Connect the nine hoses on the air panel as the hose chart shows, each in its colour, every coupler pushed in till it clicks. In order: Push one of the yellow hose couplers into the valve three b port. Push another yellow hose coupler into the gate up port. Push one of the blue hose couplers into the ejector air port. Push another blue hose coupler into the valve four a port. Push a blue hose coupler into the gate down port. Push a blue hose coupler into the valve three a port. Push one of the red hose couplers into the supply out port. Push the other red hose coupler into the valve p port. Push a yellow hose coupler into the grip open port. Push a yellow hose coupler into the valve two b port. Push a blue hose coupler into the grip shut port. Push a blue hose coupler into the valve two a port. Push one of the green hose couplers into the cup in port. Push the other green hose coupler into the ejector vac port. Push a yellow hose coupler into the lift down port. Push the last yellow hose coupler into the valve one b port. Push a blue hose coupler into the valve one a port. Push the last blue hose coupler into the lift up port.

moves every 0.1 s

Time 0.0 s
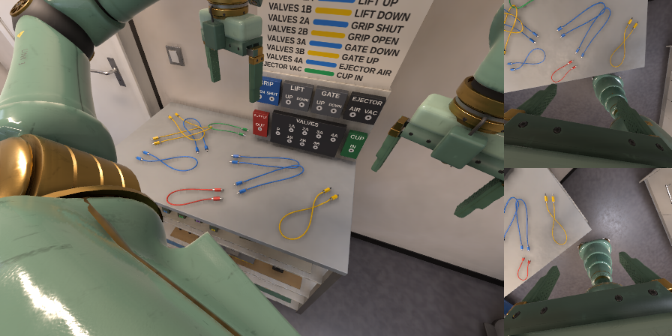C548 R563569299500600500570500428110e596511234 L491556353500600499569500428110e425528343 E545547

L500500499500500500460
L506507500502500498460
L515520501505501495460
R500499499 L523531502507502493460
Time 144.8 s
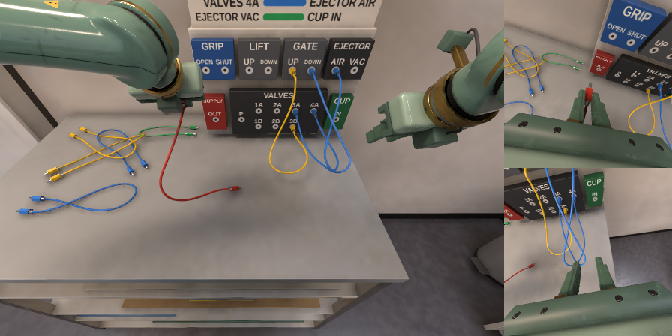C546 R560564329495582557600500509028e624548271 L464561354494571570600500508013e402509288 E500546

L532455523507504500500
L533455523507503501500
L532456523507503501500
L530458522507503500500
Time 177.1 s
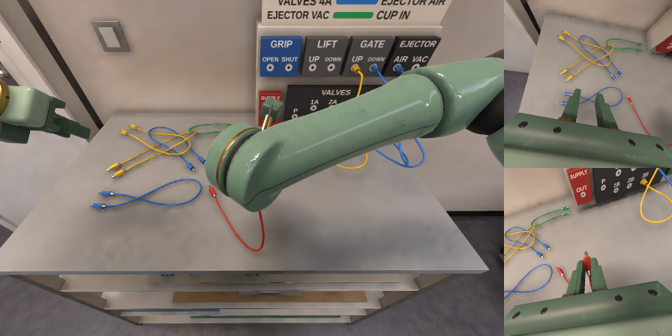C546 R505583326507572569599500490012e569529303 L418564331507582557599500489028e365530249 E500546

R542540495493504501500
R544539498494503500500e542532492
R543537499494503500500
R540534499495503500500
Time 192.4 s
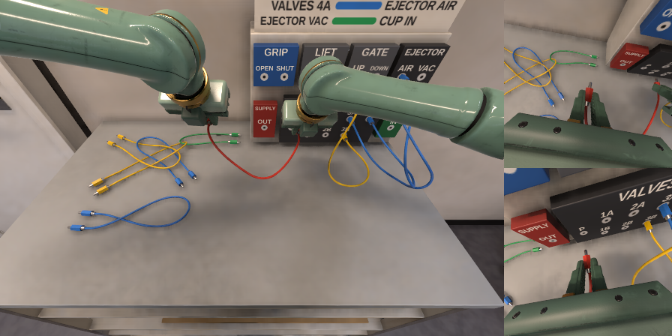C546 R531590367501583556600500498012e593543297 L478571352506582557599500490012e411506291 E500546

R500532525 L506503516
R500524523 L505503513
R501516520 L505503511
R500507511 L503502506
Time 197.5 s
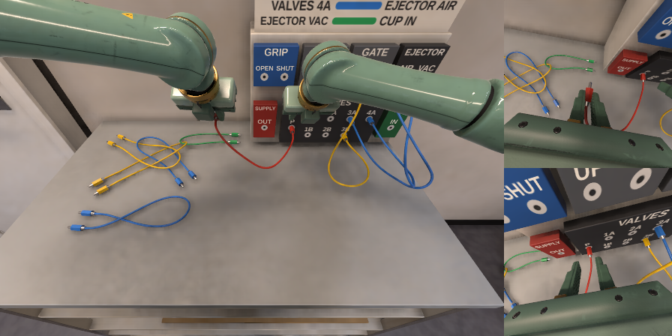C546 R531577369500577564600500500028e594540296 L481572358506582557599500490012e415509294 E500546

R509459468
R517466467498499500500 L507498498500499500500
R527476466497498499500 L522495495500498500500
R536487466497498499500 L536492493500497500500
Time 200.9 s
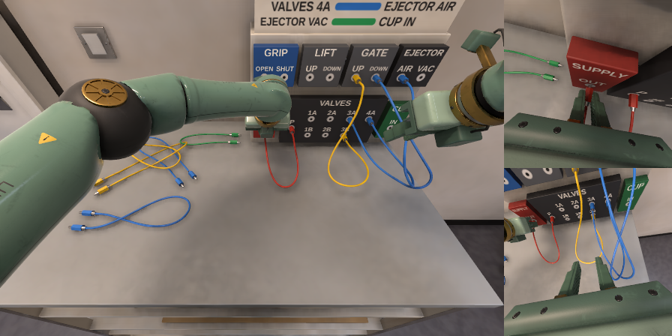C546 R569564330495582557600500509028e630536259 L511601382501581558600500498012e457538303 E500546

L500499507
L499499509
L499499509
hold
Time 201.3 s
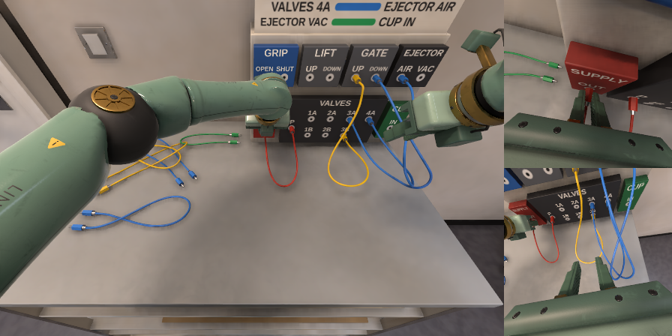C546 R569564330495582558600500509028e631536259 L511601383501582558600500498012e459539303 E500546

L499499504
L499499502
L499499501
hold
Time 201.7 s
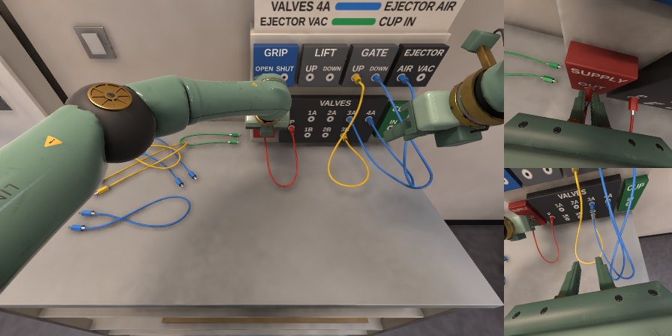C546 R569564330495582557600500509028e630536259 L511601383501581558600500498012e458539303 E500546

hold
L500499500500500500500
hold
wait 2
L500500500500500500516
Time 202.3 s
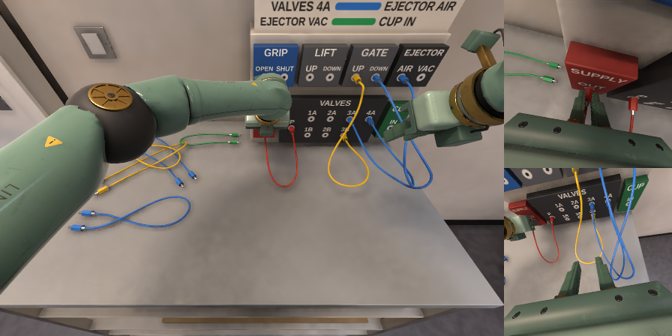C546 R569564330495582557600500509028e630536259 L511601383501582558600500498012e459539303 E500546

hold
hold
hold
L499498498
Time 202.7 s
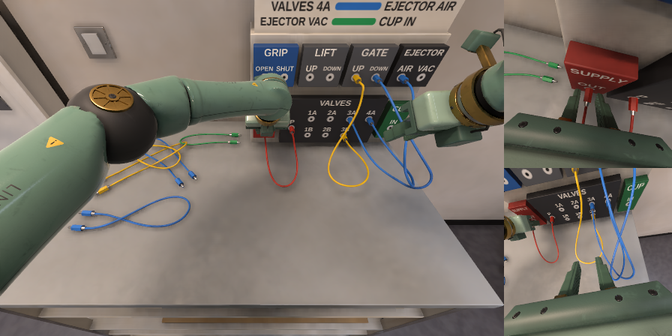C546 R569564330495582557600500509028e630536259 L511601383501582558600500498028e459539303 E500546

L499487492501500500500
L499472485
L500461477
L500455472
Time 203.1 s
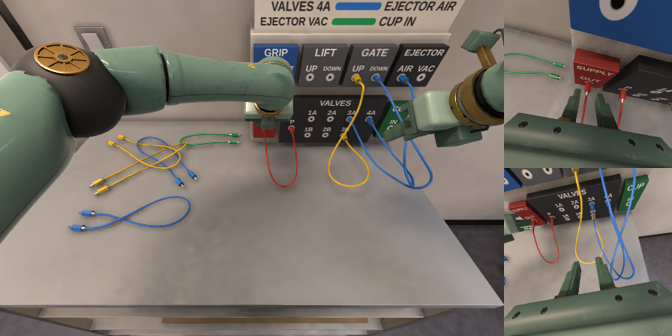C546 R569564330494582557600500509028e630536259 L511588375501581559600500498028e453529303 E500546

L499453469e482458492
L496453468e482458490
L487457467499501500500e476461488
L476463467
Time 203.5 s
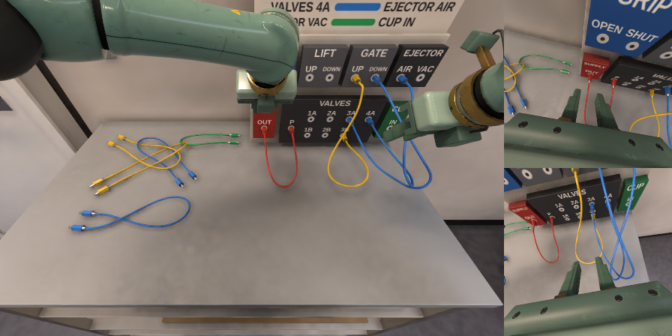C546 R569564330494582557600500509028e630536259 L507569362502581559600500497028e443511299 E500546

L464476469499501500500
L456486473499502500500
L450494475
L448498476499501500500
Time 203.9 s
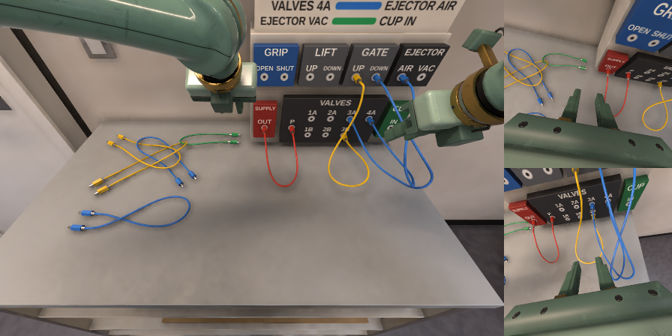C546 R569564330494582557600500509028e631536259 L487563350504581559600500494028e422503293 E500546

L448500477499502500500
L447500477498502501500
L447500477498502501500
L449501477499502500500
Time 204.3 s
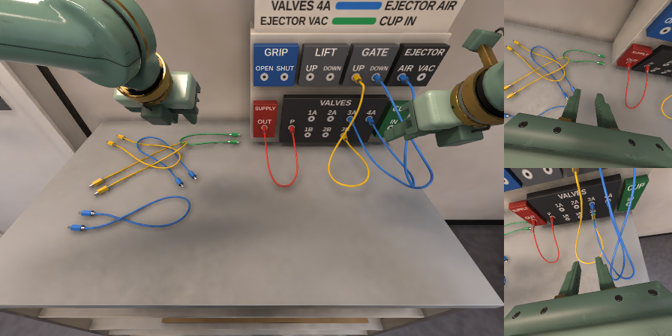C546 R569564330494582557600500509028e630536258 L464563341506581558600499491028e398504282 E500546

L451501479
L455500481499501501500
L462500483499502501500
L468501485e474513472
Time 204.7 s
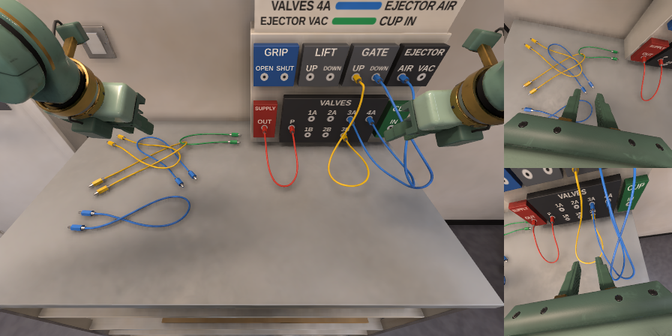C546 R569564330494582557600500509028e631536259 L446564333508581558599499488028e379512268 E500546

L480500491
L492500497
hold
hold
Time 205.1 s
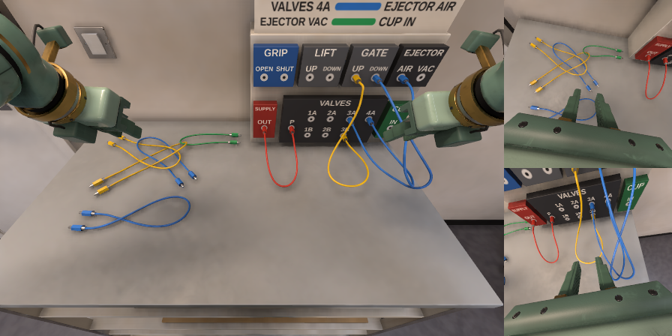C546 R569564330495582557600500509028e630536259 L442564332507582557599500488028e375514264 E500546

L500499499
B499505494
B496516483
B493528472
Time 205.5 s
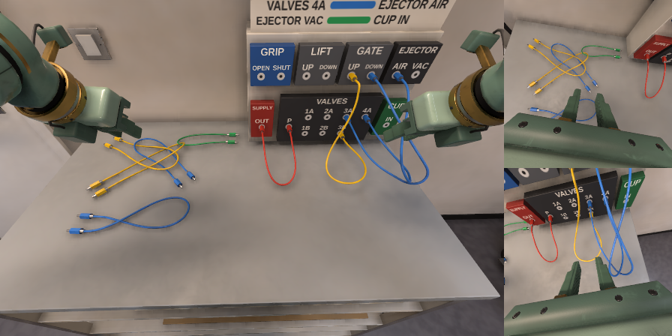C546 R568564330494582557600501509028e631536260 L442564332507582557599500488028e376514263 E500546

R497498498500500499500 B492536464
B491539460
R500500501 B492537462
B493531469
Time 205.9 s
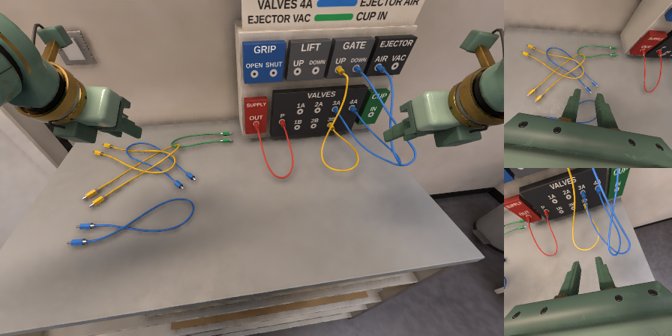C546 R569564330495582557600500509028e632536261 L442564332507582557599500488028e377514263 E500546

R500500500 B495520480
B497510490
B496510490
B492518480
